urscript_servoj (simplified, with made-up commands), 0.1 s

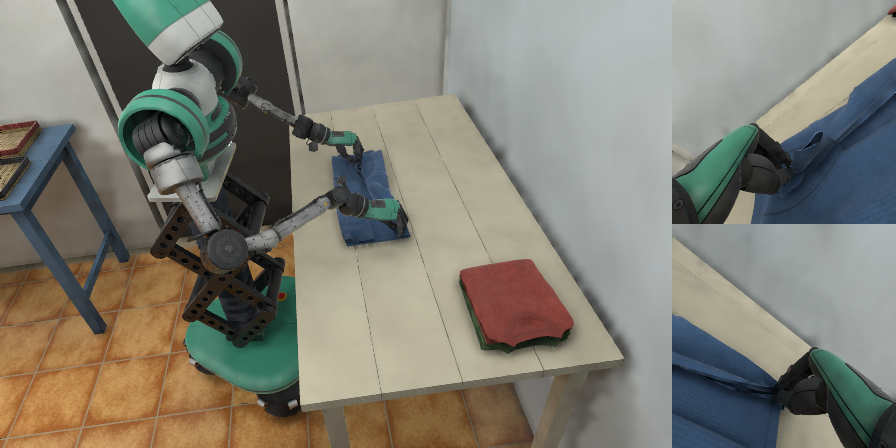R joints 28 35 -50 99 -2 -47 55, 556 -114 830, 33 6 -94, 93 14 34, 0, tips 15 41 125, 20 54 126, 5 51 126, -13 47 122, -28 49 110. L joints -3 50 -31 125 -15 -58 70, 436 223 840, 33 4 -94, -93 -13 -33, 0, tips 14 -41 124, 21 -52 126, 2 -47 125, -13 -47 121, -27 -49 109. Torso joints 306. Base. Camera 530 -1162 1751, -11 76 -65, 99 5 -11
right: servoj([0.4960, 0.6183, -0.8768, 1.7260, -0.0318, -0.8166, 0.9600])
right: rq_move(255)
right: set_thumb([0.015, 0.041, 0.125])
right: set_index([0.020, 0.054, 0.126])
right: set_middle([0.005, 0.051, 0.126])
right: set_ring([-0.013, 0.047, 0.122])
right: set_little([-0.028, 0.049, 0.110])
left: servoj([-0.0578, 0.8756, -0.5416, 2.1784, -0.2699, -1.0176, 1.2257])
left: rq_move(255)
left: set_thumb([0.014, -0.041, 0.124])
left: set_index([0.021, -0.052, 0.126])
left: set_middle([0.002, -0.047, 0.125])
left: set_ring([-0.013, -0.047, 0.121])
left: set_little([-0.027, -0.049, 0.109])
set_torso([0.306])
set_base([0.000, 0.000, 0.0000])

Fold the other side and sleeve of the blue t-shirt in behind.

right: servoj([0.4922, 0.6216, -0.8758, 1.7306, -0.0338, -0.8167, 0.9617])
right: set_thumb([0.019, 0.075, 0.108])
right: set_index([0.020, 0.034, 0.117])
right: set_middle([0.005, 0.040, 0.120])
right: set_ring([-0.013, 0.048, 0.122])
right: set_little([-0.028, 0.049, 0.109])
left: servoj([-0.0690, 0.8794, -0.5397, 2.1863, -0.2774, -1.0189, 1.2314])
left: set_thumb([0.019, -0.072, 0.108])
left: set_index([0.019, -0.033, 0.118])
left: set_middle([0.005, -0.038, 0.121])
left: set_ring([-0.013, -0.048, 0.122])
